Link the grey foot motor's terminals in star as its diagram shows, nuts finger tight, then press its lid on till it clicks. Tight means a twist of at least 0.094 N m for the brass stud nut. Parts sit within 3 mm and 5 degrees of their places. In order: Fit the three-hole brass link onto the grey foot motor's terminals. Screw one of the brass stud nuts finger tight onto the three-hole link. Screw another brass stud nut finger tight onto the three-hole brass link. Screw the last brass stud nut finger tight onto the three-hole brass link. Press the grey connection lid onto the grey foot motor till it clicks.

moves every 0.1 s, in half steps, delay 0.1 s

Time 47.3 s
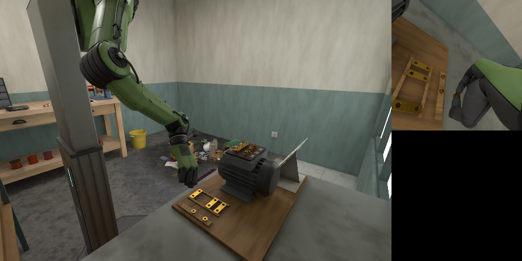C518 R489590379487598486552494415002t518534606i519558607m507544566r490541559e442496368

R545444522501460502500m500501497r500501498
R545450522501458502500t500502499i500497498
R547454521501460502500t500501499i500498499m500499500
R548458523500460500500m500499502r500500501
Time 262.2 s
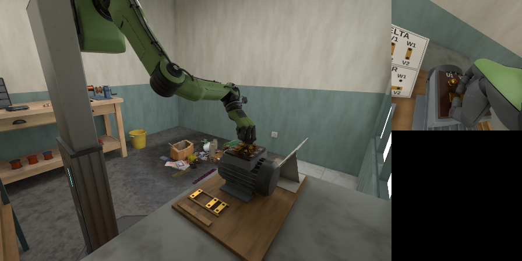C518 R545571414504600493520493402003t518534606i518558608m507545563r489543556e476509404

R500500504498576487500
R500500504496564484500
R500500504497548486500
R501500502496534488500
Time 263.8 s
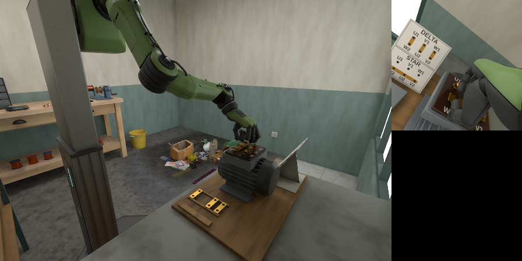C518 R545571413508599492585489448007t517531607i518563608m507543573r490540565e468501382

R503502501474406506500i501495500r500500501
R503502501471424508500t500502500i501495500
R501502502471442506500t500498500i500499500
R501502502476458506500t500500498i500497498m500500499r500500499
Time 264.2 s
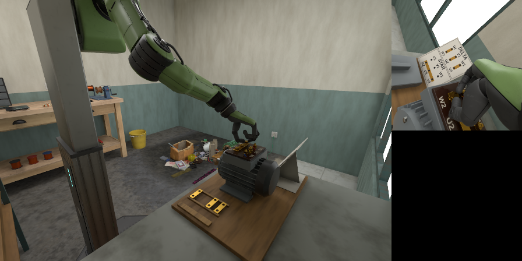C518 R546571413511597477599489505002t517534607i518559608m507543574r490540566e468494375

R501502502484476504500t500501498m500500497r500500497
Rt501503499i501495498
R498500501504506500500m500500497r500500497
R497500499513516498500m500500497r500500497
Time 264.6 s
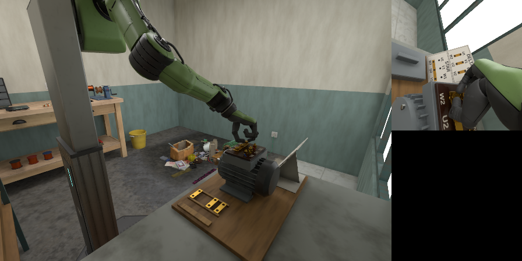C518 R546571413513595473599491515002t517534606i518559608m507543571r490540563e468494375

R499502498519530497500t501503499i501495498m500500497r500500497
R499502498525544496500t501504498i501494497m500500497r500500497
R497502499529558494500i501493497m500500497r500501497
R497502499529572494500m500500497
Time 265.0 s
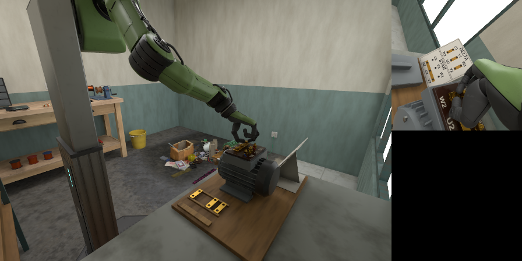C518 R546571413510598485598488486002t518534605i518559608m507543567r490541559e468496376

R498502501524582494500r500501498
R498502501516588496500m500501498r500501498
R499500503513590498500
R499500503509590500500
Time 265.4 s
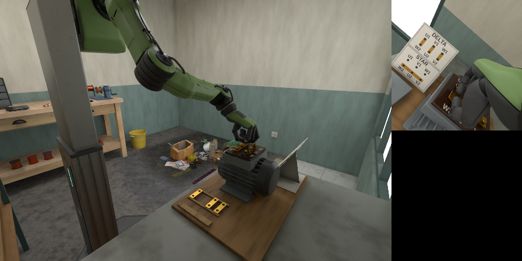C518 R545571413507600494573491432002t518534605i518559607m507544564r490542556e469504387

R499500503506590499500
R499500503504592498500m500501499r500501499
R499500503502588495500
R500500504500584491500
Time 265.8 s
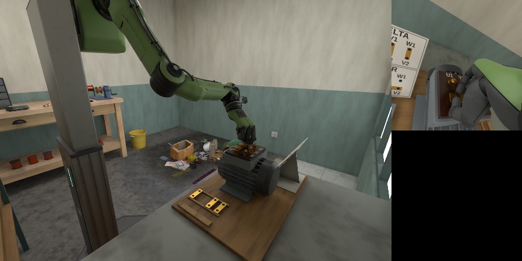C518 R545572414505600493520493402002t518534605i518558608m507545563r490543556e476509404

R500500504498574487500
R502500504497562486500
R501500502495548487500
R501500502496534488500
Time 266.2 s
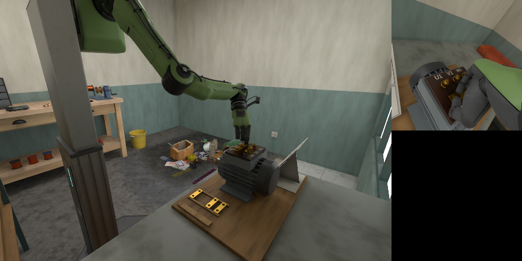C518 R545572414510599489476491403002t518534605i518558608m507545563r490543555e482509414

R501500502498522492500t500502499i501497498
R501498502499512494500t500500499i500499500
Rt500498500i500501500
Rt500496501i499503500
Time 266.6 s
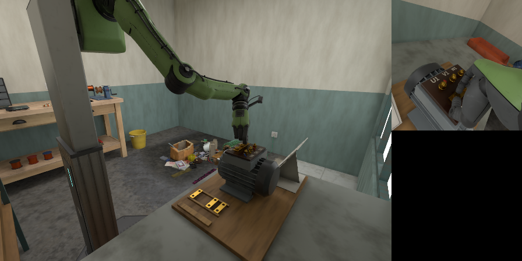C518 R545571414513598486466491406003t518534605i518559608m507545563r490543555e483509416

R500500500500502500500t500496501i500504500
R500500500t500498500i500503500
Ri500502500m500499503r500499503
Rm500499506r500499505
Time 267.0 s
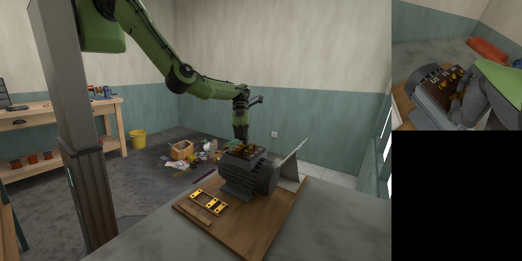C518 R545571414513598486465491407009t518530606i518563608m507545564r490543556e483509416

R500500500502490504500t500499501m500500506r500499506
R500498500504472512500m500500506r500499506
R498498496505446518500m500499505r500499505
R500498496504418521500m500499504r500499504
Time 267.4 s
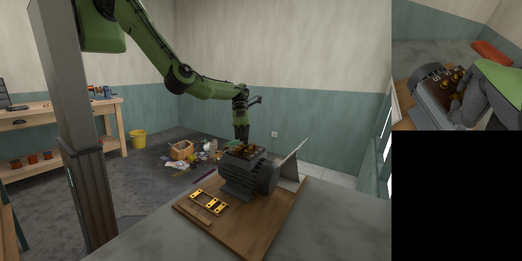C518 R545571415508599490484491402009t518529606i518564608m507544572r490541564e481509412

R499498494502398517500
R500496496498388510500
R501498497496384505500
R502500499492382502500
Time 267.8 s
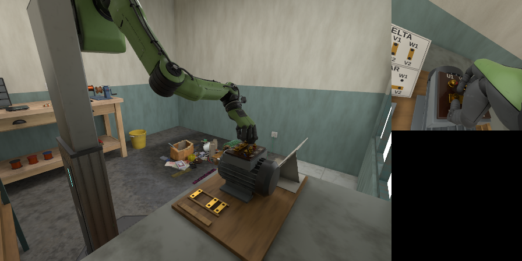C518 R545571413505600493548492413009t518529606i518564608m507543574r490540566e473508398

R501500502487386502500t500505500i501495500
R501500502480392506500
R501502502474406506500i500495500
R503504501471424508500t500502500i500495500
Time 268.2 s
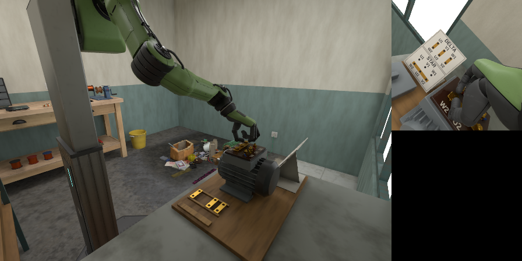C518 R545571413509598485598488482003t518534607i519559608m507543574r490540566e468496377

R502502504471444506500t500498499i500499499
R501502502476460506500t500500499i501497498m500500499r500500499
R500502500484476504500t500501499i501496498m500500497r500500497
Rt500503499i501495498
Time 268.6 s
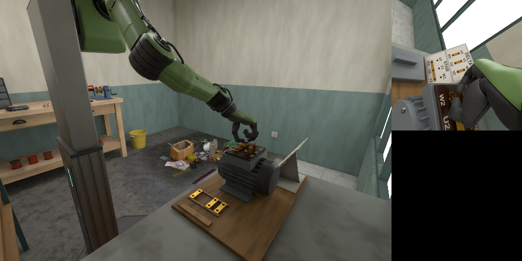C518 R546571413513595472598491515002t518533606i519558607m507543572r490541565e468494375

R499502498504506500500t500504499i500494498m500500497r500500497
R497502499513516498500m500500497r500500497
R497502499519530497500t500505498i501493497m500500497
R498502496525544496500m500500497r500500497
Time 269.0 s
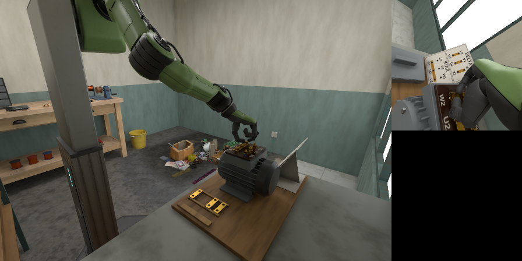C518 R546571413511597477599490506002t517534606i518559608m507543568r490541561e468494375

R499504498529560494500t501504498m500500497
R497504499529572494500m500500497r500501497
R497504499524582494500m500500497
R498502501518586495500m500501498r500501498
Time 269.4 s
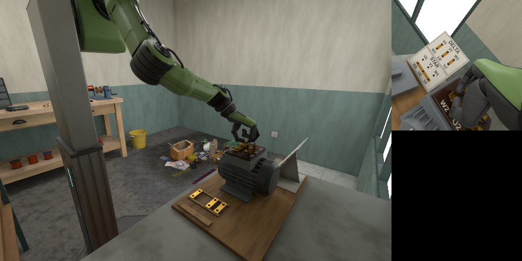C518 R545571413508599491590489459001t518534605i518558608m507543565r490541558e468499380

R498502501513590498500
R499502503509592500500
R499500503504592500500m500501499r500501499
R499500503504590498500
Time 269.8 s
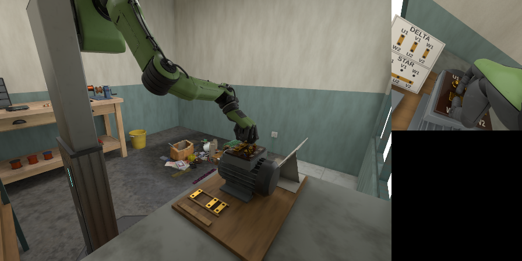C518 R545571414505600494555492417002t518534605i518558608m507544563r490542557e470506391

R499500503502588495500
R499500503500586491500
R500500504498576487500
R500500504497562486500
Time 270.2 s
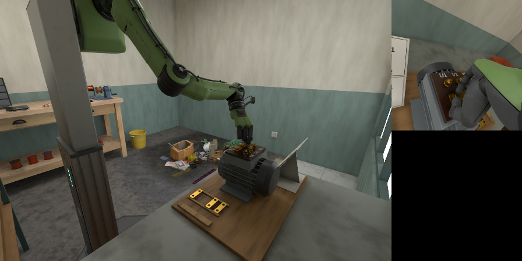C518 R545571414506599491493491401002t518534605i518558608m507545563r490543556e480509410

R502500504497548486500
R501500502496534488500
R501500502497522490500t500502499i501496498
R501500502499512494500t500500499i500499500
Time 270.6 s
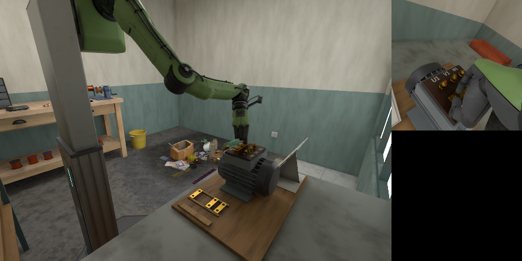C518 R545571414512598487468491406002t518534606i518558608m507545563r490543556e483509415

R503500501501496502500t500498500i500502500
R502500499503474510500t500497500i499503500
R501500497504446516500t500495501i499504500
R498498496504420521500t500498500i500503500
